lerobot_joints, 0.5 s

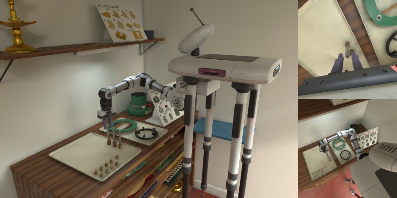R joints 12 105 -91 105 -76 85 106, 608 325 993, 1 0 -100, -24 -97 0, 26. Torso joints 664. Base. Camera -401 1225 1613, 57 -76 -31, -80 -59 -2
{"j1.pos": 11.6, "j2.pos": 105.0, "j3.pos": -90.9, "j4.pos": 104.7, "j5.pos": -76.1, "j6.pos": 85.4, "j7.pos": 106.4, "grip.pos": 24, "t1.pos": 663.9, "forward.pos": 0.0, "left.pos": 0.0, "turn_left.pos": 0.0}

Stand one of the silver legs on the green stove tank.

{"j1.pos": 11.5, "j2.pos": 105.0, "j3.pos": -91.0, "j4.pos": 104.8, "j5.pos": -76.1, "j6.pos": 85.3, "j7.pos": 106.5, "grip.pos": 0, "t1.pos": 663.9, "forward.pos": -0.2, "left.pos": 0.1, "turn_left.pos": 0.0}
